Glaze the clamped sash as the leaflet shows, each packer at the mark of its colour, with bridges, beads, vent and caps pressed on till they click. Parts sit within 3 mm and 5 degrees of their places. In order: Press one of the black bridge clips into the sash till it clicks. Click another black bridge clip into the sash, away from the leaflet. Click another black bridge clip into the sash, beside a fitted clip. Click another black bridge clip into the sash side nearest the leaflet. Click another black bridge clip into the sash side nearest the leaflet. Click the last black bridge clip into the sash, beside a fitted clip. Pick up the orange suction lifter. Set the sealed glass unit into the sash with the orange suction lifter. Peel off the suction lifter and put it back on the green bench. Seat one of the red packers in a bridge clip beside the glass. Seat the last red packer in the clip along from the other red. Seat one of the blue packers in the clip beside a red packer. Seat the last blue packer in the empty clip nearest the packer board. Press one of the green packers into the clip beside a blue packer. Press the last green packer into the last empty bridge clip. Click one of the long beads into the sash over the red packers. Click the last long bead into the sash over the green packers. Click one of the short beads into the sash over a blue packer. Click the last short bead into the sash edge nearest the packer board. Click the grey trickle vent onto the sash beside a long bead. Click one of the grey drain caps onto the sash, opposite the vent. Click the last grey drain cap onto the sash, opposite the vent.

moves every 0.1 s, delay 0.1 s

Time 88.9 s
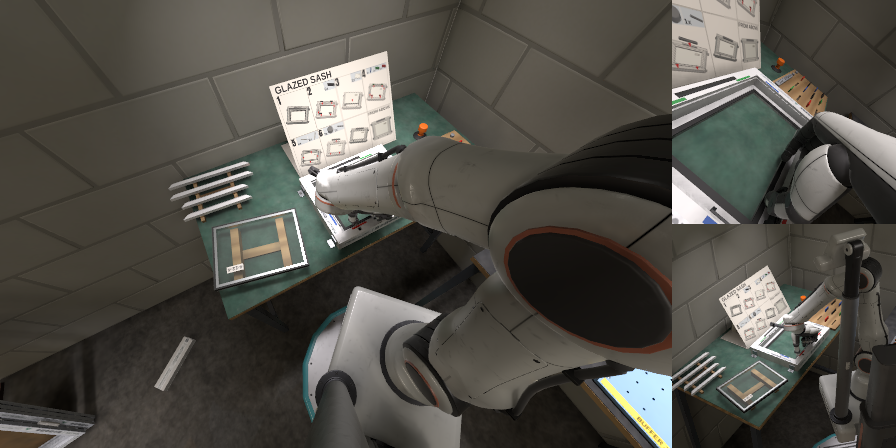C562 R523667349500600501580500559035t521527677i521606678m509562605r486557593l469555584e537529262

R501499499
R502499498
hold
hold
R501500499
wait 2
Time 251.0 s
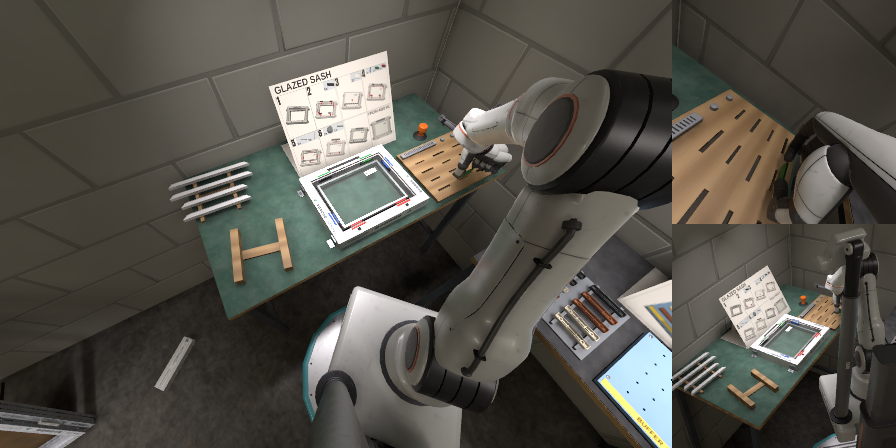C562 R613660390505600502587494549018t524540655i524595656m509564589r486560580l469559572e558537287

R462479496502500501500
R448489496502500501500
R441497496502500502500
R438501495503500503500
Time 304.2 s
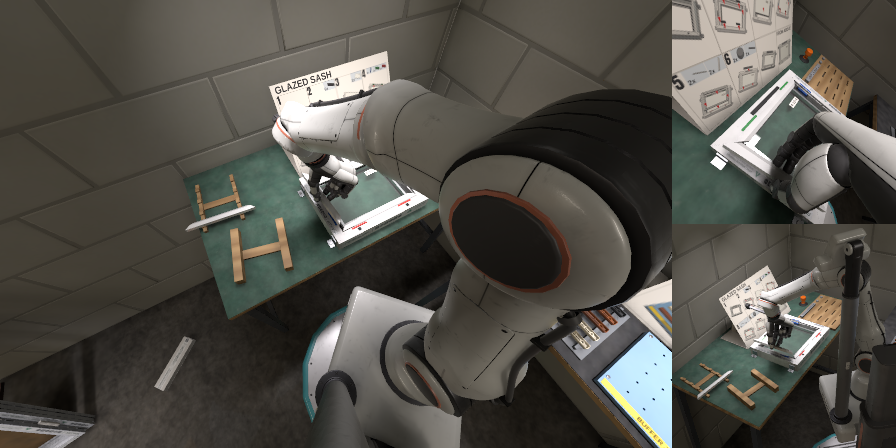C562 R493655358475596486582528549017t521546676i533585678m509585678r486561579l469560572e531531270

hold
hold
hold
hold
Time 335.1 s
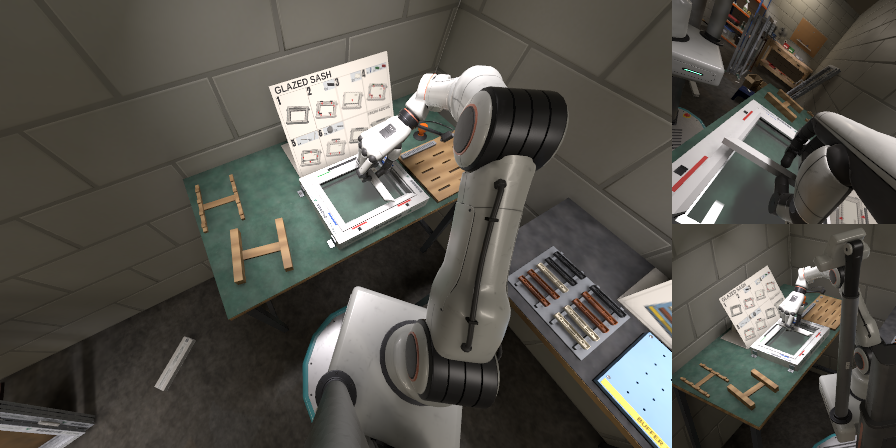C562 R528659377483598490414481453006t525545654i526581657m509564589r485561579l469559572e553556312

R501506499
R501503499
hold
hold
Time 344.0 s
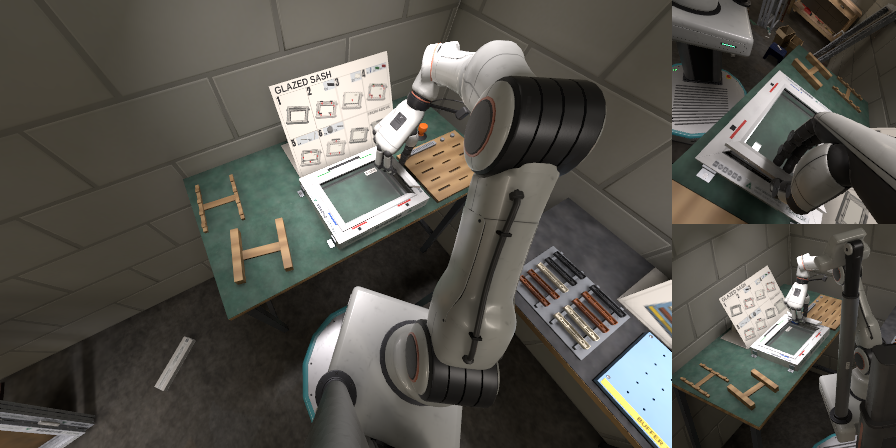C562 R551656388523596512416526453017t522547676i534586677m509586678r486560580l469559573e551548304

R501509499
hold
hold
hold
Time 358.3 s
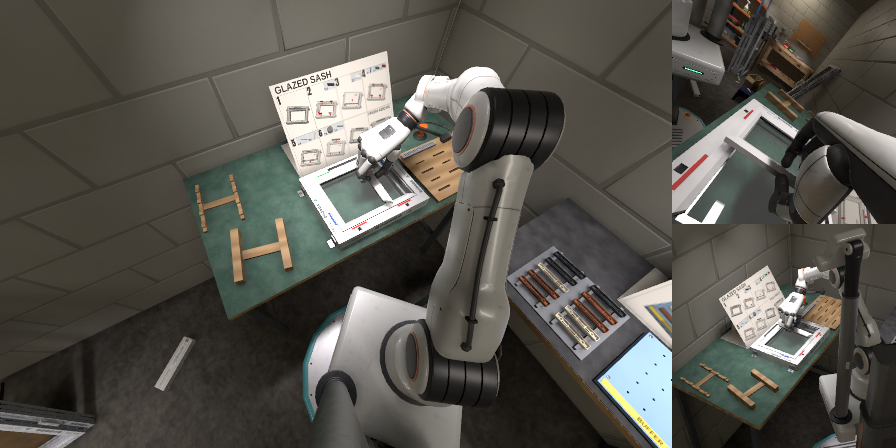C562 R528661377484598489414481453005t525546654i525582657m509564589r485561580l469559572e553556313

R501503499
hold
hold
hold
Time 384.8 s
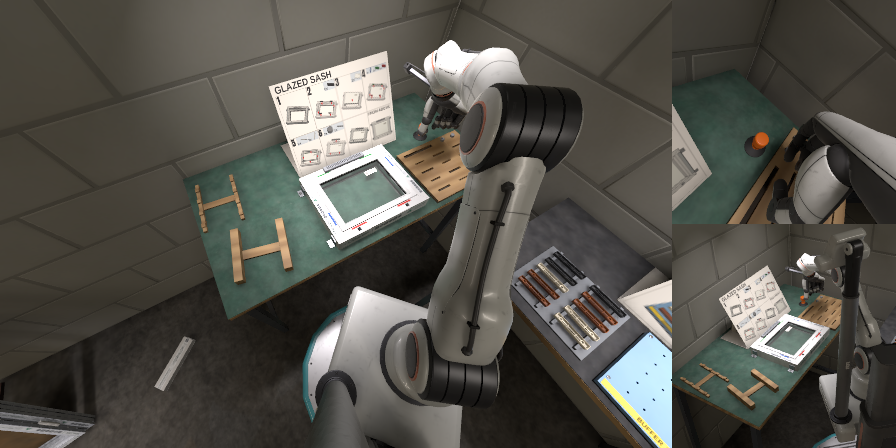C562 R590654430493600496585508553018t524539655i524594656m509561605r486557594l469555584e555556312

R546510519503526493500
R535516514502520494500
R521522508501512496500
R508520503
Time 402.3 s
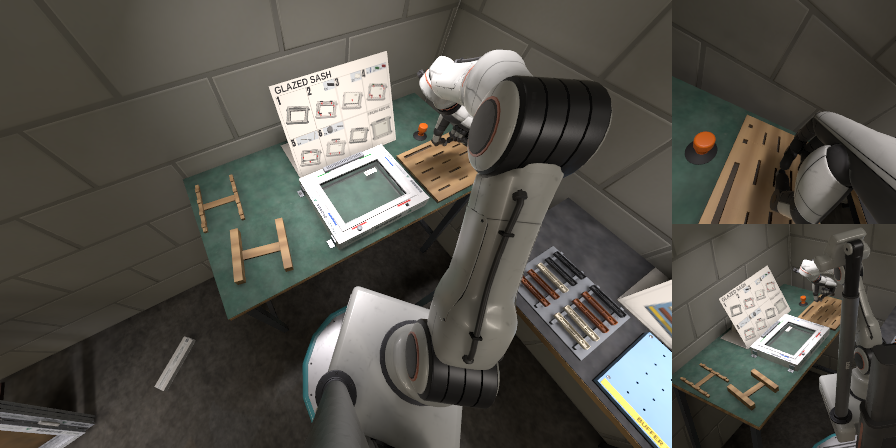C562 R592654406501600502597499525000t524549656i526578658m509564592r486560582l469559575e550542296

R465500447
R464500446
R464500446
R465501447
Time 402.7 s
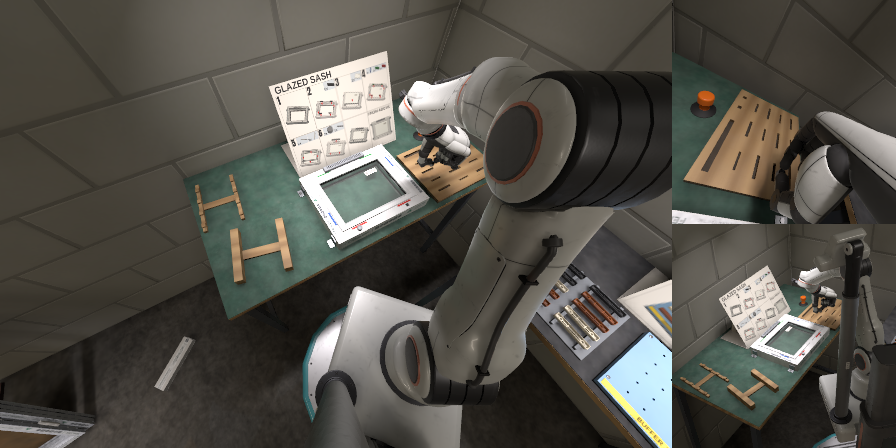C562 R576654383501600502597499525000t524549656i526578658m509564592r486560582l469559575e545533279

R466502449
R467504452
R474510461
R482517473
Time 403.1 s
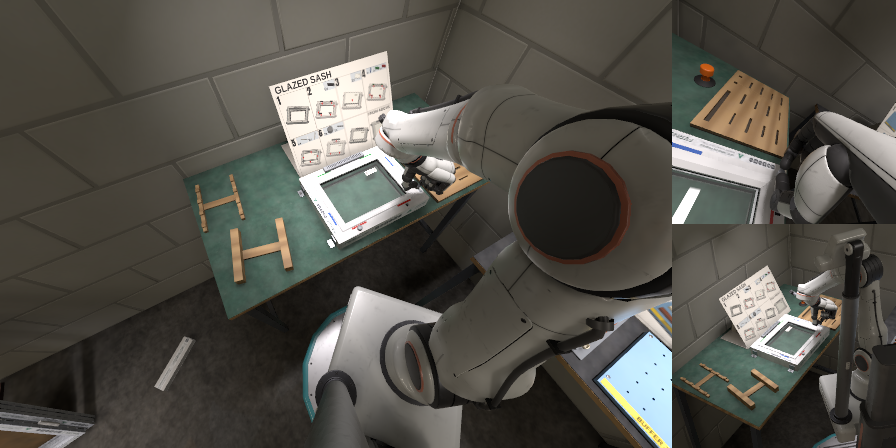C562 R561655362501600502597498525000t524549656i526578658m509564592r486560582l469559575e543529264

R491514487
R497506495
hold
hold
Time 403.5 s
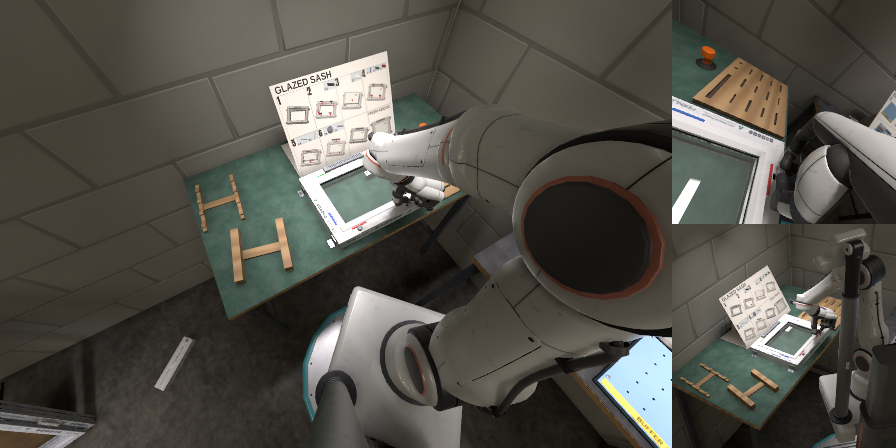C562 R558660356501600501597499525000t524549656i526578658m509564592r486560582l469559575e542529265

hold
hold
hold
R501500500
hold
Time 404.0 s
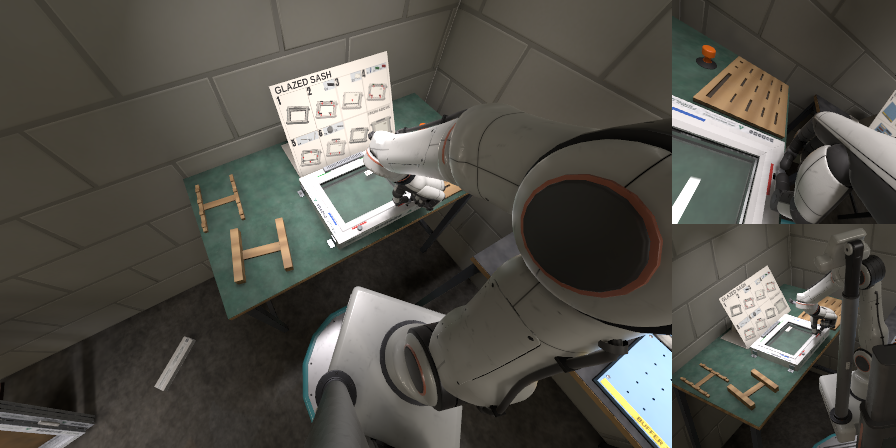C562 R558660356500600500597500525000t524549656i526578658m509564592r486560582l469559575e542529265

hold
R501501500
R502504500
R502505499
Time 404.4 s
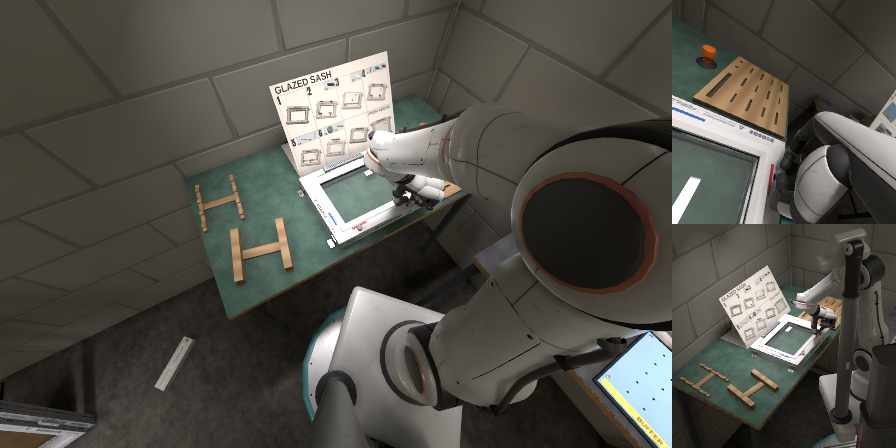C562 R558661357500600500597500525000t524549656i526578658m509564592r486560582l469559575e542529266

R501504499
R500503499
R500502500
R501502500
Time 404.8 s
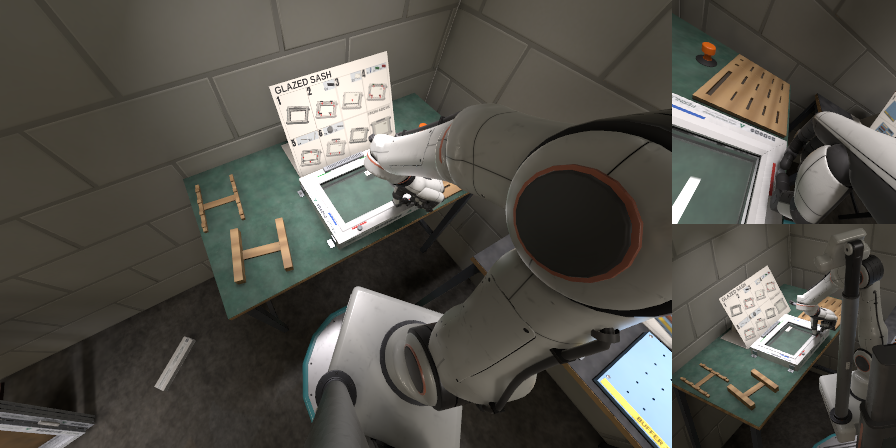C562 R558663356500600500597500525000t524549656i526578658m509564592r486560582l469559575e542529267

R501502499
hold
hold
hold
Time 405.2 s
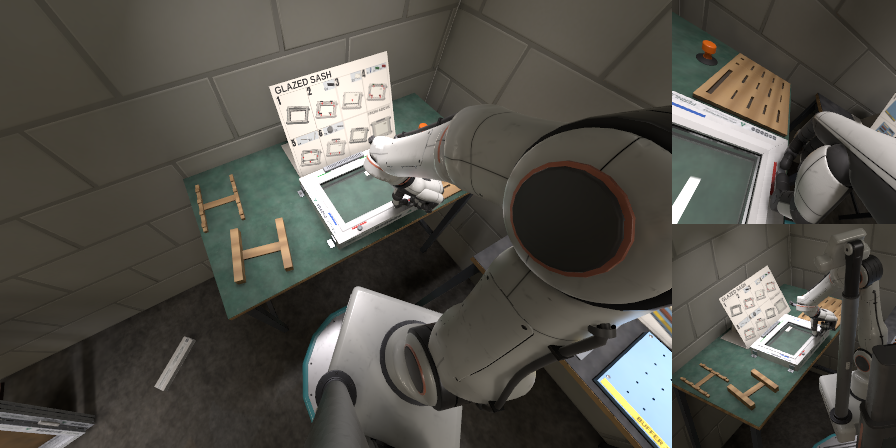C562 R558663356500600500597500525000t524549656i526578658m509564592r486560582l469559575e542529267

Rt500503499i500498499
Rt499500500i500499500
Rt500499500i500501500
Rt500498500i500502500
Rt501497500i500503500
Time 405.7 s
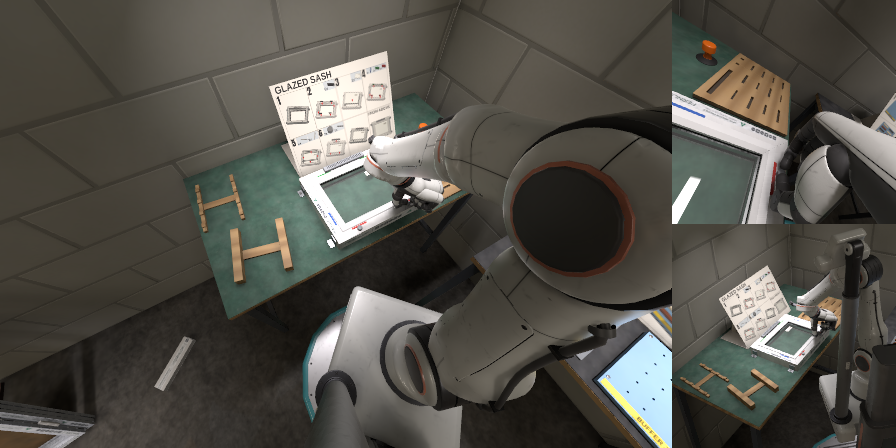C562 R558663356500600500597500525001t524548656i526579658m509564592r486560582l469559575e542529267

Rt501493499i499510499m500499506r500497504l501498503
Rt500493499i498511499m500498510r500496505l500498505
Rt500497499m499499510r500498509l500499505
Rt500501500m499500507l500500504
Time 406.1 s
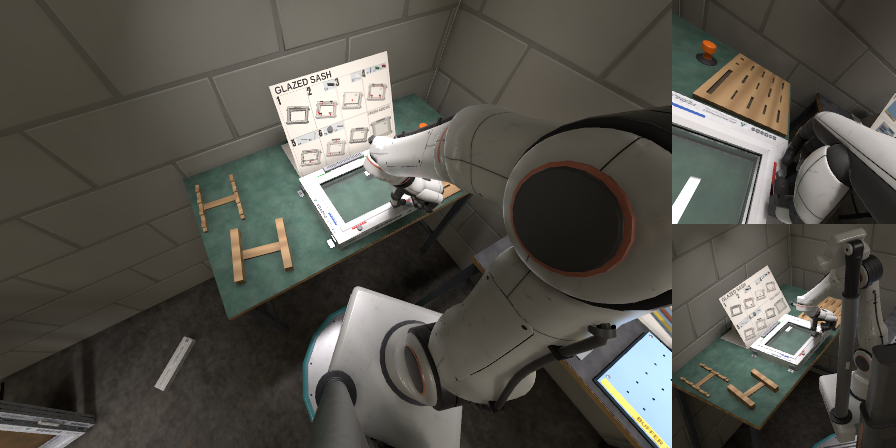C562 R558663356500600500597500525013t524541655i525590657m509562601r486556587l469557579e542529267

Rt500502500i500500499r500501505
R499497499500500502500m500500503r500500503l500500502
R497493498499500504500l500500502
R493492497499500504500
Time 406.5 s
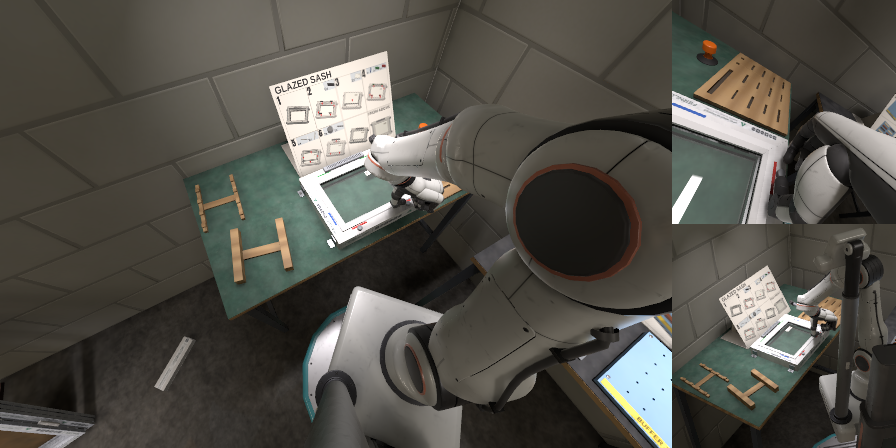C562 R557662356497600499597503525011t524543655i525591656m509561605r486557593l469557582e542529266

R488495496499500503500r500500501l501499502
R488501496
R494505497
R499507499
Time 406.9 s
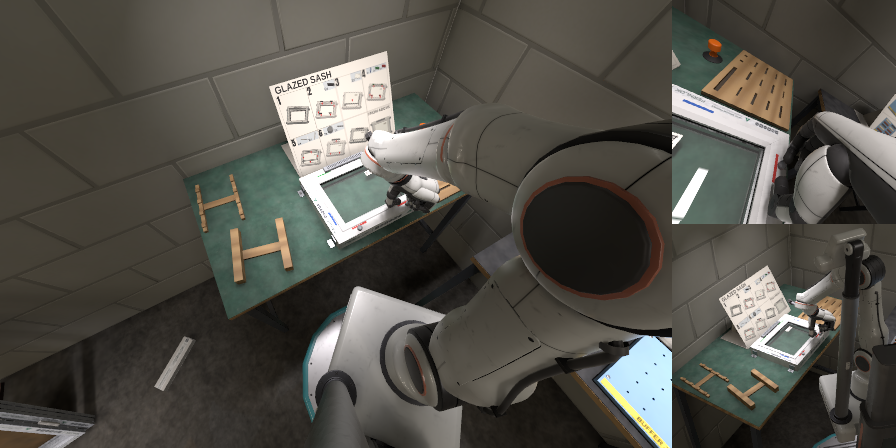C562 R553662355495600499597505525011t524543655i525591656m509561605r486557594l470556584e542529265

R501507500
R501506499i500500501
hold
Ri499501503
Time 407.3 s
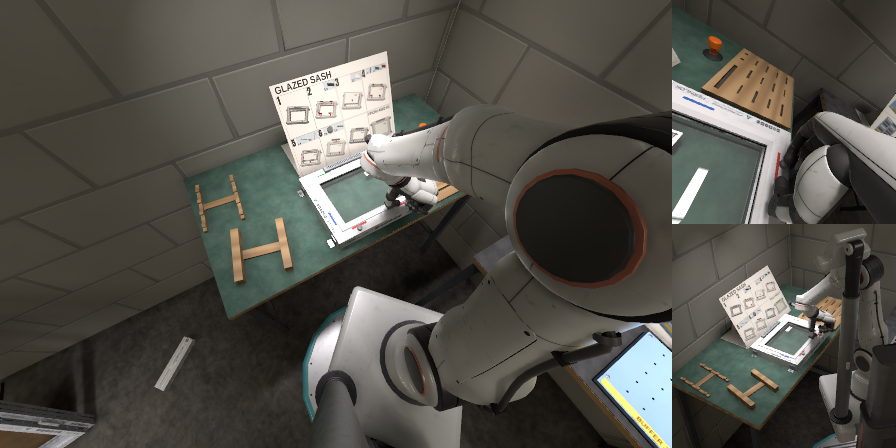C562 R553663355495600499597505525010t524543655i525589654m509561605r486557594l470556584e542529266

hold
hold
R501489497t499493500i498509503
R502472495t500497500i499507504
R505456491t499492500i499509500
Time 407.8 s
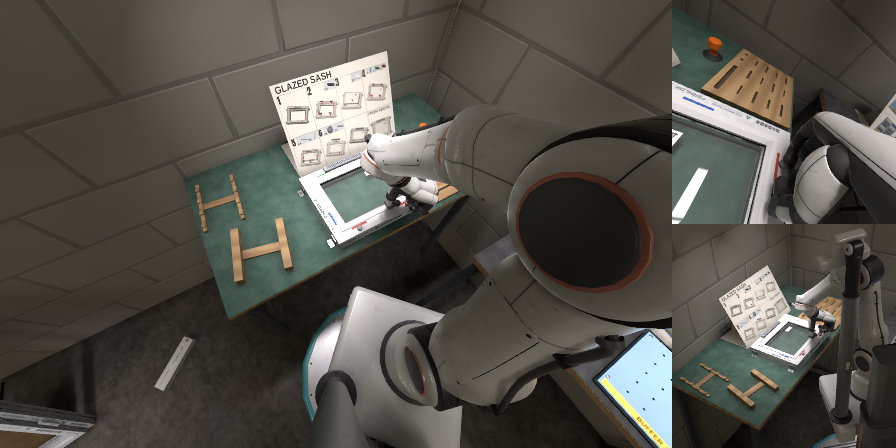C562 R553660354495600499597505525016t524540655i524594658m509562605r486557594l470556584e543528261

R508448487t500499500i500500499
R509446485t500494500i500504498
R508449485t500499500i500499499
R506458488t499493504i499505503
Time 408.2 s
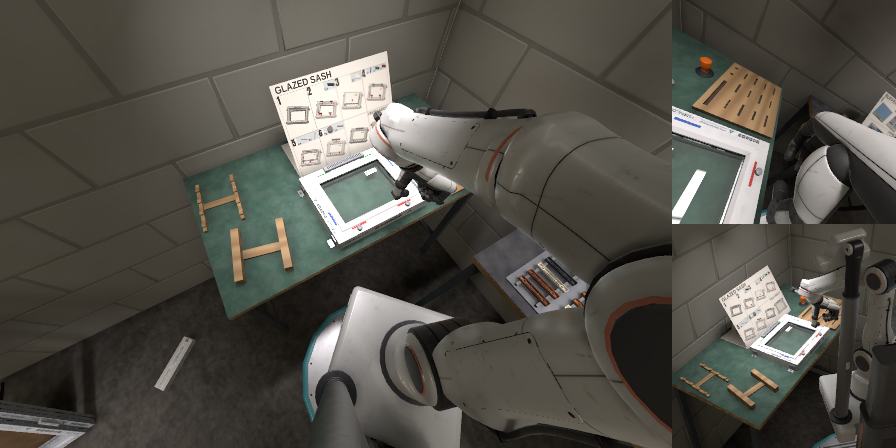C562 R556638349495600500597505525023t524535655i524599657m509562605r486557594l470556584e547527242

R505468491t496491513i498510514
R504483495t497488519i498515521
Rt500484516i499515515
Rt502483509i500515507
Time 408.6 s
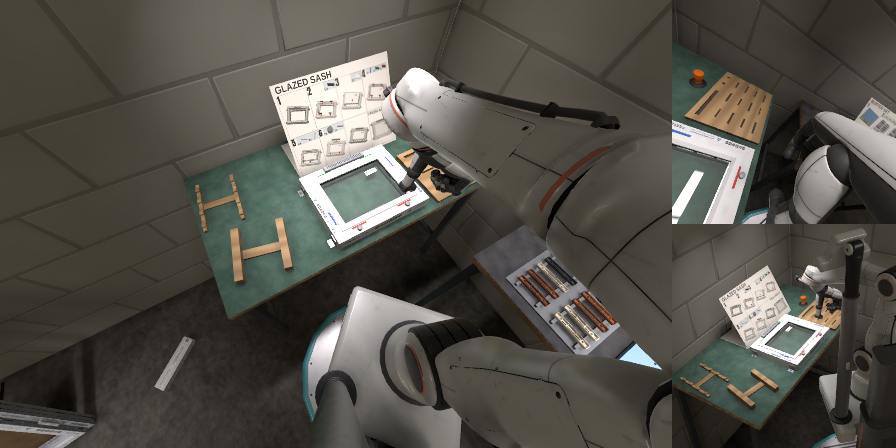C562 R558626346495600499597505525043t520523671i521613675m509562605r486557594l470556584e548528237

Rt501483503i500516501
Rt503482500i500517500
Rt503481500i500517500
Rt499483499
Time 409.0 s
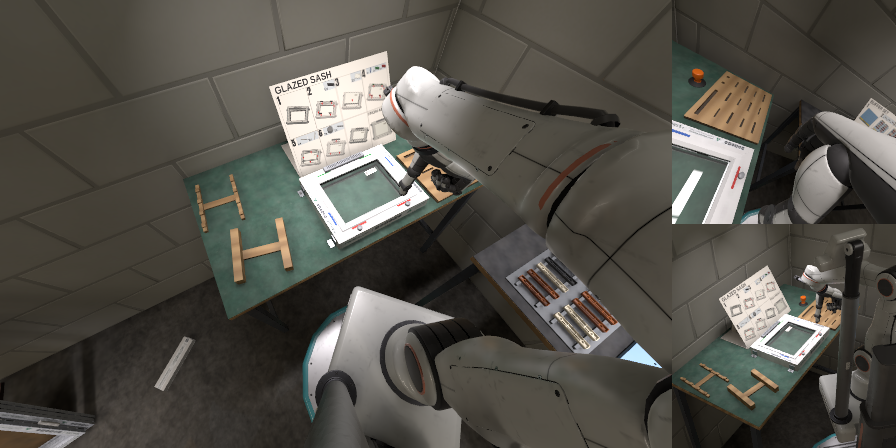C562 R558627346495600499597505525076t524501677i521634678m509562605r486557594l470556584e548528237

Rt497487499i500511498
hold
hold
Rt500499500
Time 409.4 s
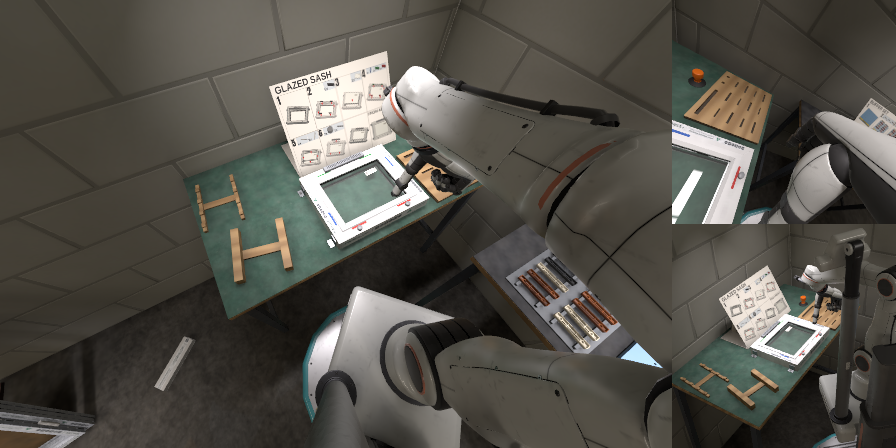C562 R558627346495600498597505525097t522485675i521646677m509562605r486557594l470556584e548528237

hold
hold
hold
hold
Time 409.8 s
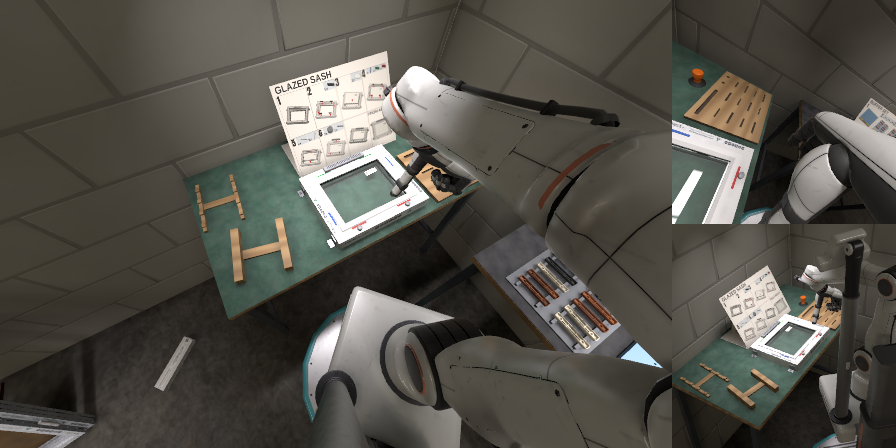C562 R558627346495600498597505525098t522484675i521646677m509562605r486557594l470556584e548528237

hold
hold
hold
hold
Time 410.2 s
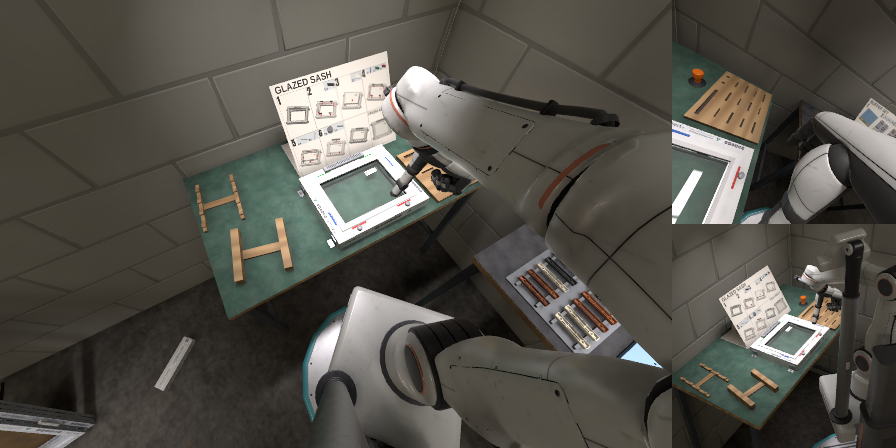C562 R558627346495600498597505525098t522484675i521646677m509562605r486557594l470556584e548528237

hold
hold
hold
hold
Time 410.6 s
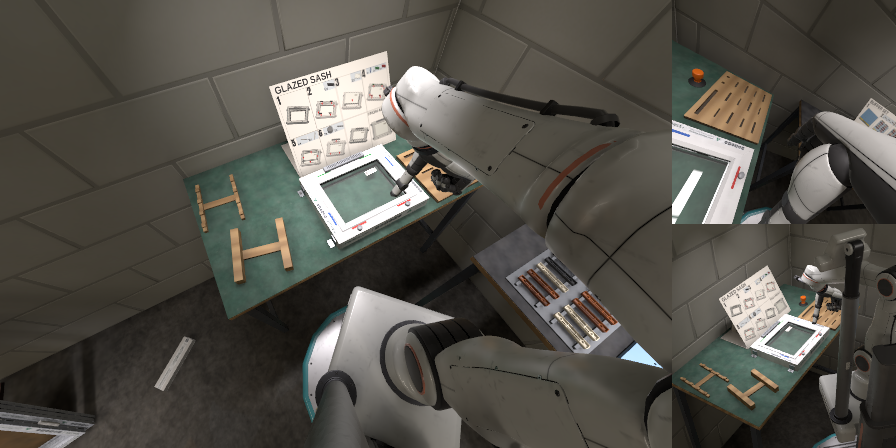C562 R558627346495600498597505525098t522484675i521646677m509562605r486557594l470556584e548528237

done
